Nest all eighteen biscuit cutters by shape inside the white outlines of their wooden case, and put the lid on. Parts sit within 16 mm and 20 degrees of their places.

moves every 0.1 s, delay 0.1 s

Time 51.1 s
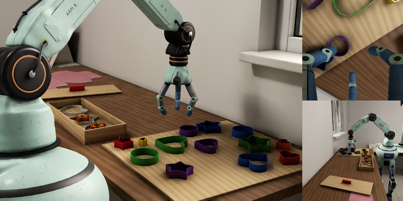C515 R521596586499600500419499558074t500455647i539523647m461523646e468486538

R512517496500501499500
R502511499
hold
hold
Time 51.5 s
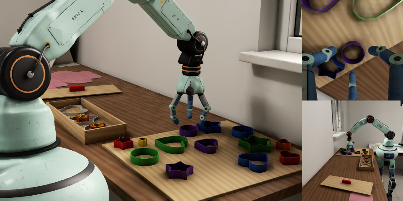C515 R529602584499600500419499559074t500455647i539523647m461523646e473491539

R500500500
R500501501
R500507502
R500514502
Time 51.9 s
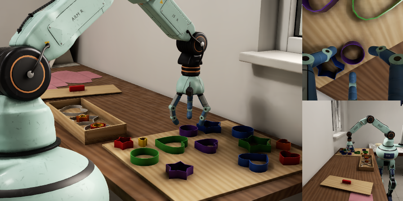C515 R528602584500600500419500559074t500455647i539523647m461523646e473491539

R500516502
R500513501
R500511500
R500508500t500505500i496497500m504498500
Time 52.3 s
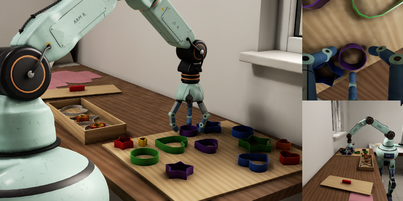C515 R528609584500600500419500559074t500455647i539523647m461523646e475495541

R500505500
Rt500505500i496497500m504498500
Rt500505500i495498500m504498500
Rt500505500i495498500m504497500
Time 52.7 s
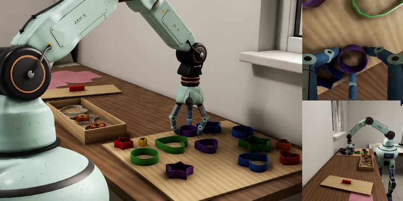C515 R528611584500600500419500559065t500460647i535520647m465521646e475496541

Rt500505500i495498500m504497500
Rt500505500i495497500m504497500
R500498500t500502499i497498499m503499499
R499488500t500505498i493495497m507496498
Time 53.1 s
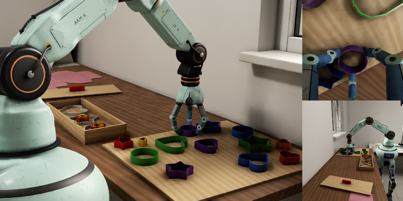C515 R528610584500600500419500559058t500464647i532519647m467519647e475496541

R497477500
R487470501i493496498
R474470501
R457477502
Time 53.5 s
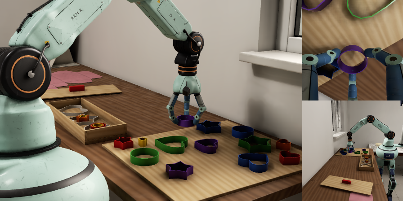C515 R526602584500600500419500559057t500464646i531518646m468518646e472490539

R444486503t500505499
R438493503
R436497503499500501500
R436499503
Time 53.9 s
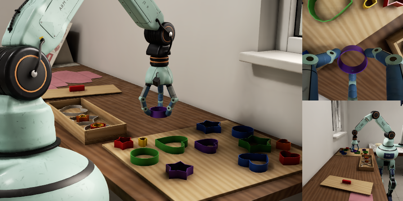C515 R500595585500600500419500559057t500464646i531518646m468518646e457478537

R436500503
R437500502
R437500502
R442502503
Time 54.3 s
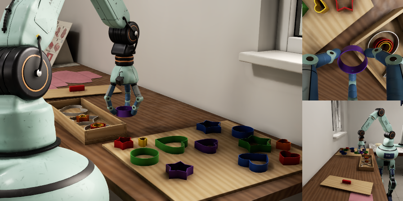C515 R476595586500600500419500559057t500464646i531518646m468518646e442471536

R450505502499500501500
R467510502
R483514501
R494510500
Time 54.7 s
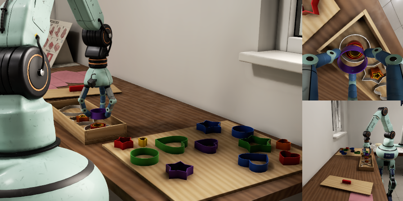C515 R453598587500600499419501559057t500464646i531518646m468518646e432469536

hold
R500500500
hold
hold
R501503501
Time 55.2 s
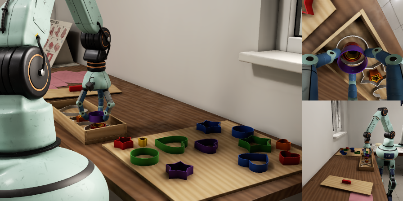C515 R452600587499600499419500559057t500464646i531518646m468518646e432471538

R501507501501500500500
R501509500
R501510500
R500509500
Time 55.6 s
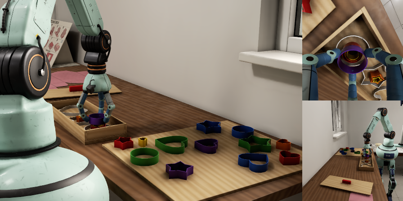C515 R453602587499600500419499559057t500464646i531518646m468518646e432472539

R500507500
R499506500
R499506500
R499505500
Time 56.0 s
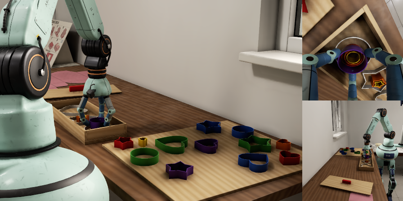C515 R453606587499600500419499559057t500464646i531518646m468518646e433474541

R499504500t500504499i495497499m506498499
Rt500501500i498499500m502499500
R500501500t500499500i501501500m499500500
Rt500497500i503502500m497501500
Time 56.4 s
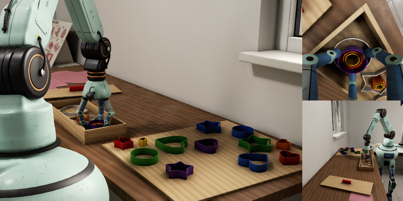C515 R452608587499600500419499559057t500464646i531518646m468519646e433474542

Rt500497500m497502500
hold
Rt500498500i502501500m499501500
hold
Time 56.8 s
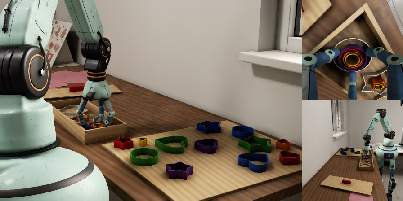C515 R453608587499600500419499559065t500460646i535520647m464520646e433475542

hold
Rt500499500
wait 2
R500489499
R501478498
R507474491
R514476482t500504500i497498500m503498500
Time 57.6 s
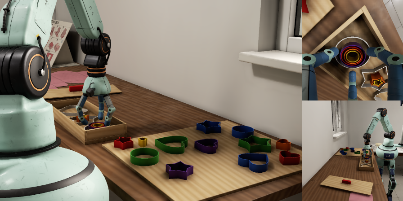C515 R453603587499600500419499559066t500459646i535521646m464520646e432472539

R522481470500499500500t500503499i496497499m505498499
R529488460t500503500i497498500m503499500
R534494454t500502500i497498500m503498500
R534500454499499499500t500499501i500500501m500500501
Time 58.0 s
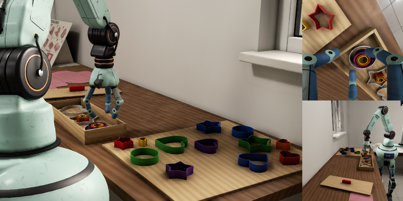C515 R462595575499600501419499559059t500462646i532518646m468519646e434465528

R530507459t500500501
R524512466
R516516479t500501500
R507516490
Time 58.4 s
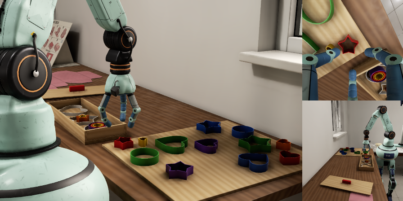C515 R475597557500600501418499558059t500462647i532518647m468519647e441463523

R502510497
R500503499500499500500
hold
R500500500
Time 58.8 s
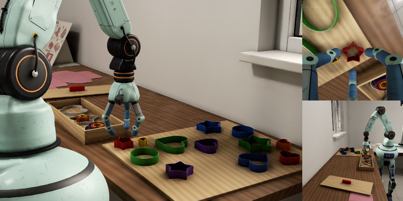C515 R477601554500600500418500557058t500463647i532518647m468519647e444465525

R500502500
R499508501
R498515501
R499516501
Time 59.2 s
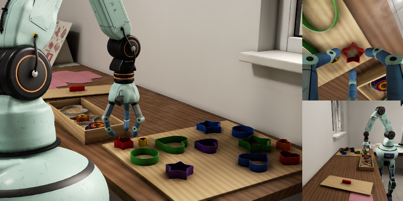C515 R477603554500600500418500557058t500463647i532518647m468519647e445466526

R500515500
R500511500
R500508499t500505500i495497500m505497500
R500505500
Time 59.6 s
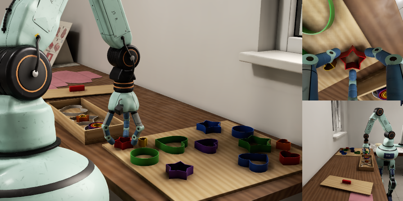C515 R477609555499600500418500557058t500463647i532518647m468519647e448469530

R500502500t500505500i495497500m505497500
Rt500505500i495497500m505497500
Rt500505500i495497500m505497500
Rt500505500i495497500m505497500
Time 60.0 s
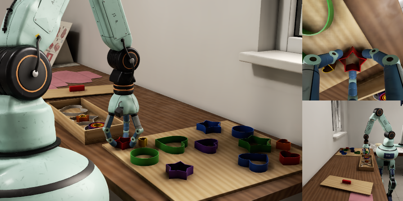C515 R477611555500600500418500557045t500469647i526515647m474515647e449470531

Rt500502499i497498498m504498498
R500498500t500505498i492496497m508495497
R500489500m508495496
R498478502500501500500
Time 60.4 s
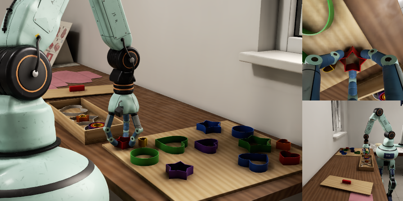C515 R477610555500600500418500557041t500471647i524513647m475514647e448470531

R493471510500502500500t500505498
R487470519500504500500
R479477531499506500500
R472485542499507500500i493498498
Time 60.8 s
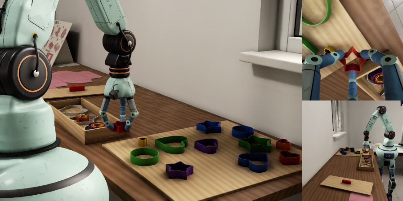C515 R472598560500600500421500561040t500472646i524513647m475514646e441464525

R468494547500507500500
R465498550500507501500
R465500550500507501500
R465501550500507501500
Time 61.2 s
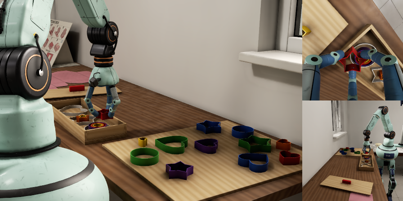C515 R458595581500600499428501569040t500472646i524513647m475514646e433466530

R465501550501507501500
R466502549501507501500
R469504545501506501500
R473507539501505501500
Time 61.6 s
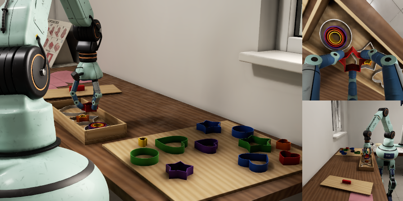C515 R443595602500600499436501576040t500472646i524513647m475514646e427473541

R482511526500504501500
R491514513500503500500
R497510504
R499503501
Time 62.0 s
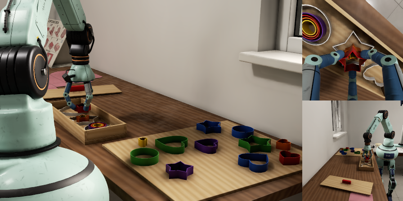C515 R436599612500600498440501580040t500472646i524513647m475514646e425480549

R500500500501500501500
R501500500
hold
hold
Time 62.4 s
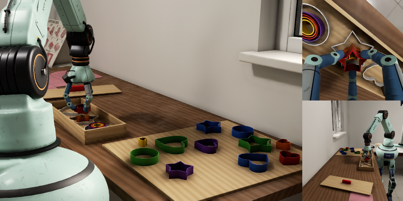C515 R436600612499600499440500580040t500472646i524513647m475514646e425480549

R500503500
R500507499500501500500
R500508499
R500508500
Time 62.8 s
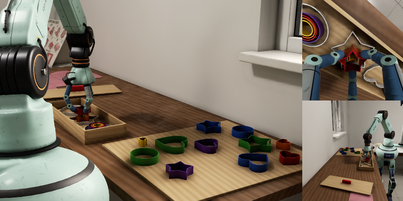C515 R436602612499600499441500580040t500472646i524513647m475514646e425481550

R500507500
R500506500
R500507500
R500508501500499500500
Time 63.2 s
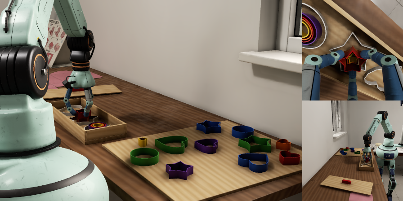C515 R436605612499600499441500580040t500472646i524513647m475514646e425482551

R500507502
R500505502500499500500t500503499i494499498m506497498
R500503501t500501500i498500500m502499500
Rt500499500i501500500m499500500
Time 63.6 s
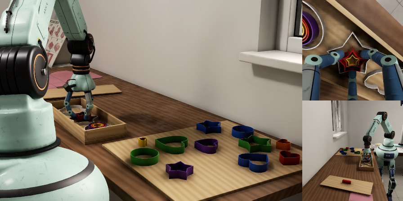C515 R436607612499600499440500580041t500472646i524514647m475514647e425484553

Rt500497500i503501500m498501500
Rt500496500i503502500m498502500
hold
Rt500499500i503502500m499501500
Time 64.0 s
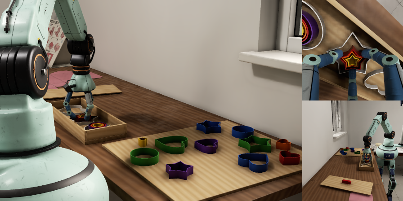C515 R436607612499600499439500580047t500468646i527515647m472516647e425484553

Ri502501500
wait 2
R501488499500502500500t500499500
R503476497500505500500
R511471489500513500500
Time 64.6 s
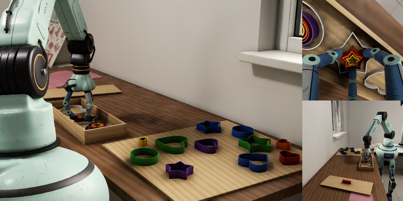C515 R436606612499600499440500580050t500467646i529516647m472517647e425483552

R521475479499521500500t500504500i495497500m505497500
R533482467499527499500
R542490458499531499500t500504501i495497500m505497500
R545495455500533499500t500504501i496498500m503498500
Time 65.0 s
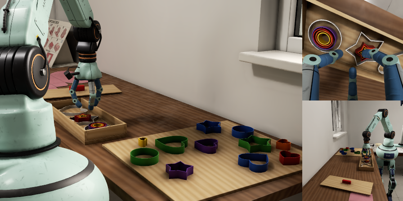C515 R445595603499600499466500594043t500470646i526515647m475515647e428474543

R546498454500534499500t500501500i497499499m502498499
R546500453499534499500t500505498i493496497m507496497
R545501454499533499500t500502500i499500500m501500500
R545501455499533499500
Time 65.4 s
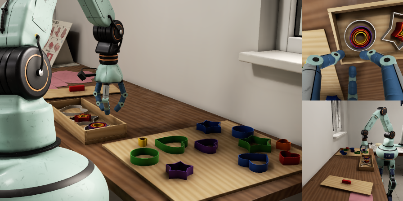C515 R465594583499600500516500599034t500473646i521512646m479512646e436468533

R545502454499533499500
R541508458499531499500
R535514464499528499500i501500500
R523519478499520499500
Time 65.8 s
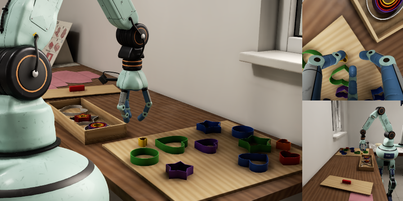C515 R484595564499600500561500579034t500475647i521513647m479513647e446466526

R511519490499513499500
R503513496
R500505499500502499500
hold
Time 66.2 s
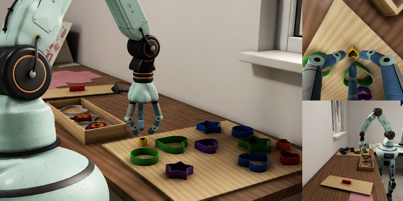C515 R491603558499600500577501564034t500475647i522512647m479513647e452469527

hold
R500507502
R500514502
R500516502
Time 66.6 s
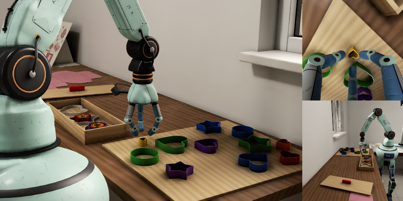C515 R491604558500600500577500564034t500475647i522512647m479513647e453470528

R500514500
R500511500
R500508500t500506500i496498500m504497500
R500505500
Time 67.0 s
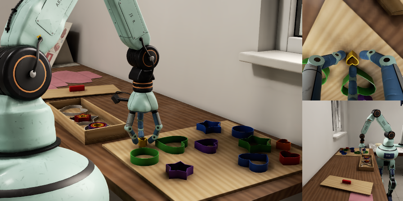C515 R491610558500600500577500564034t500475647i522512647m479513647e456473532

Rt500506499i496498500m504497500
Rt500506500i496497500m505497500
Rt500506500i496497500m505497500
Rt500505500i496497500m505497500
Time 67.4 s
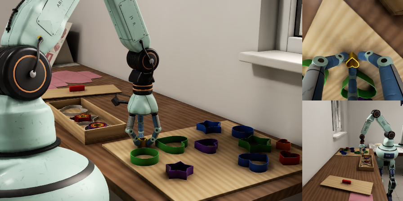C515 R491611558500600500577500564022t500482647i517510647m483509647e456474532

Rt500500499i495497500m501500500
R500499500t500504498i496498498m505497497
R500489500t500508497i493496496m509494495
R499478502500498500500t500507497i495497496m508495496
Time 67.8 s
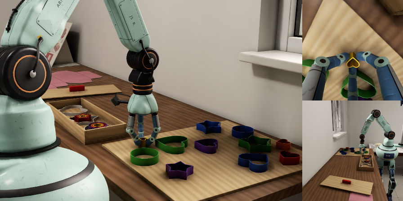C515 R491611558500600500577500564019t500483647i515508648m484509648e456474532

R493471508500495500500t500505498i496498498m506496497
R487471516500492500500i496498498
R478477528500489500500i495498498
R470484537500488500500i494497497m507495496
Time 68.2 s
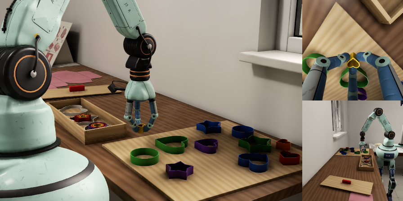C515 R488600562500600500572500569017t500485647i515508647m485509647e449468528

R465492542499488500500t500506497
R462497545500487501500i493496497m508494496
R461500546500486501500i494496497
R461501546500486501500
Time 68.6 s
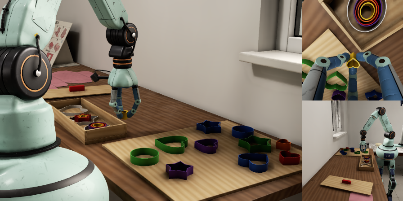C515 R473595579501600499558500581017t500485647i515509646m485509647e440468532

R461501546500486501500
R462500545501487501500
R462501546501487501500
R461501546501486501500
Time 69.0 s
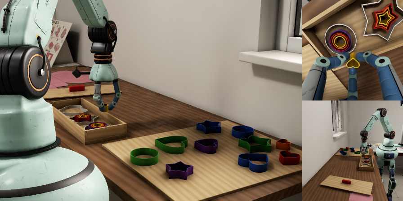C515 R456595599500600499540501592017t500485647i515508646m485509647e433474541

R461501546501486501500
R461501546500487501500
R461501547500487501500
R462501546501486501500
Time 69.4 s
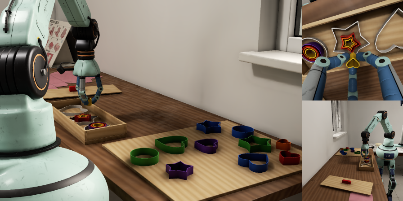C515 R438595619500600498520501598017t500485647i515508646m485509647e426483551

R465503541501487501500
R470506535501490500500
R481511523501493500500
R491514511501495501500
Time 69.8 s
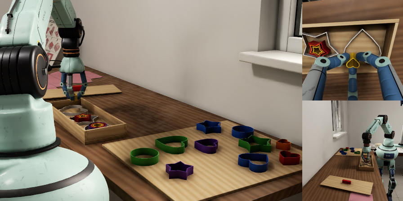C515 R423596637500600498502502600017t500485647i515508646m485509647e419495561

R497510504
hold
R500500500
hold
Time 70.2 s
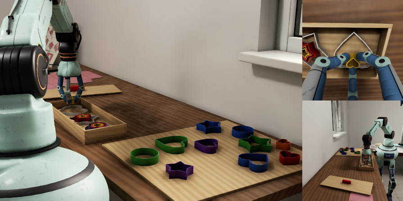C515 R420600640499600499497501600017t500485647i515508646m485509647e418500563

R500501500
R500506500500499499500
R500510501
R499512501
R500512501
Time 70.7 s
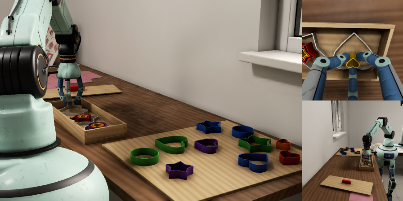C515 R420603640500600499496501600017t500485647i515508646m485509647e418501564

R500512500
R500511500
R500509500
R500506500t500504498i495498498m506495497
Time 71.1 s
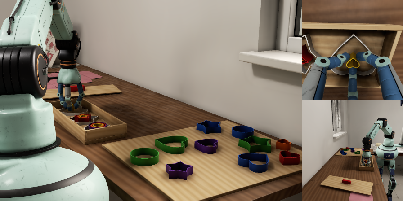C515 R420608640500600499496501600017t500485647i515508646m485509647e418504565

R500503500t500501499i498499499m502498499
R500501500t500499500i501501500m499501500
R500501500t500497500i503502500m497502500
Rt500495500i505503500m496503500
